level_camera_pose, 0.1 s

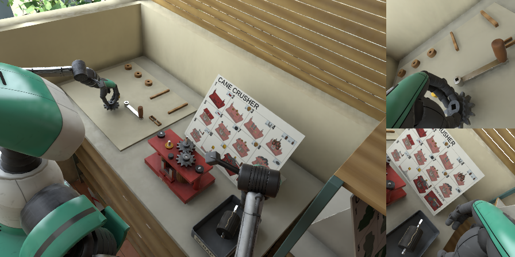R 195 587 390, 0 100 0, 52 1 86, 44, tips 15 17 124, 23 76 126, 6 77 126, -10 40 66, -21 39 59. L -300 784 974, 1 100 -2, -61 -1 -79, 17, tips 15 -32 124, 24 -66 125, 5 -62 124, -10 -43 56, -22 -42 51. Base. Camera 846, 6 68 73, 100 -9 0
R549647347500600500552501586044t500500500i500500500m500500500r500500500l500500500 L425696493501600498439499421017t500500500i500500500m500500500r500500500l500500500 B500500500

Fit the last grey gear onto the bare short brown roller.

R549647347500600500552501586045t500499500 L425696493501600498439499421002t501481494i498510497m500510496l501500501
